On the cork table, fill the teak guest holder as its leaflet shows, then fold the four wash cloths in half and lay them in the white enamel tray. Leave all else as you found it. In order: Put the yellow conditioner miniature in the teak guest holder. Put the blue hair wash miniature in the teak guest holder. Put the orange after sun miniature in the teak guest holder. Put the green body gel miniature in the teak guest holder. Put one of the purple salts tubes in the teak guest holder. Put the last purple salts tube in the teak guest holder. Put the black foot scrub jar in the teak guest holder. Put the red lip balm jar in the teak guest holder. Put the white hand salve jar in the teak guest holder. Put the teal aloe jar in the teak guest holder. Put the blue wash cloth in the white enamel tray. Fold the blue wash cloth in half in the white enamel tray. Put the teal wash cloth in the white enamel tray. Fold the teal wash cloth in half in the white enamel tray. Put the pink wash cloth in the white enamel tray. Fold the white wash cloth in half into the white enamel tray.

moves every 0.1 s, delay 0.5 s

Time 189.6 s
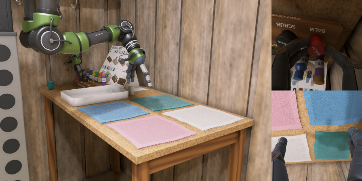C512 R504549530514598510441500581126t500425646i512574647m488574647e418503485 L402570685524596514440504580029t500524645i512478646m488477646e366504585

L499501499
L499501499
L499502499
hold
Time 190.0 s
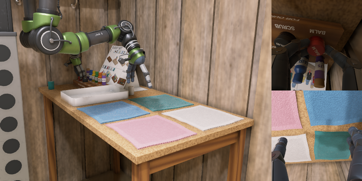C512 R504549530514598510441500581126t500425646i512574647m488574647e418503485 L402571685524596514440504580029t500524645i512478646m488477646e366504585

hold
Lt500490497i500508498m500509497
Lt500497499i500503499m500503499
Lt500501500i500499500m500499500
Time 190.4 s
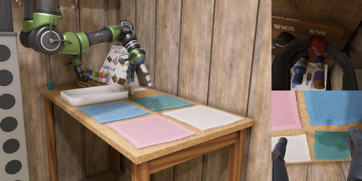C512 R504549530514599510441500581126t500425646i512574647m488574647e418503485 L402572685524596514440503580029t500523645i512478646m488477646e366504585

Lt500502500i500498500m500498500
Lt500503500i500497500m500497500
Lt500504500i500496500m500496500
Lt500504500i500496500m500496500
Lt500503500m500498500
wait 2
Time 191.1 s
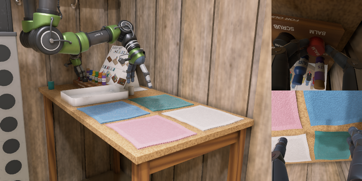C512 R504549530514598510441500581126t500425646i512574647m488574647e418503485 L402572685524596514440503580032t500525645i512476646m488475647e366504585

hold
L499495499t500502500i500498500m500499500
L499488499m500498500
L500476497
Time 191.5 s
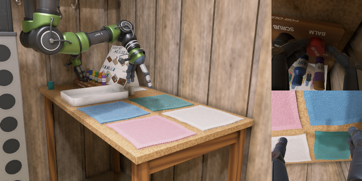C512 R504549530514598510441500581126t500425646i512574647m488574647e418503485 L401572685524596514440503580041t500530645i512472646m488471647e366504585

L502467493t500501500i500498500m500498500
L508468481500504502500t500501500i500499500
L515475469500509503500t500501500i500499500
L521486458500512504500
L525492452501514504500t500501500i500499500m500499500
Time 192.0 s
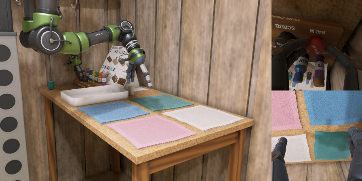C512 R504549530514599510441500581126t500425646i512574647m488574647e418503485 L401570685524596514439504580044t500531645i512470646m488470647e366504585

L527497449500514504500
L527498448500514504500t500501500
L527498449500514504500
L527498449500514504500t500501500i500499500m500499500
